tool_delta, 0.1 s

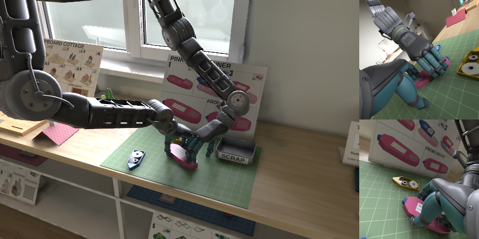R 0 569 807, -6 99 9, 76 -1 65, 49, tips 15 12 125, 21 76 126, 4 75 125, -12 75 122. L 79 564 764, -17 98 -11, 83 20 52, 66, tips 15 -7 125, 21 -88 125, 5 -88 124, -12 -87 122. Base. Camera 593, 1 48 88, 100 -2 0

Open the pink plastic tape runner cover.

R501499498500500500485t500505500i500498500m500499500r500495500 L502501507497500500497t500500500i499503500m499503502r500500500 B500500500
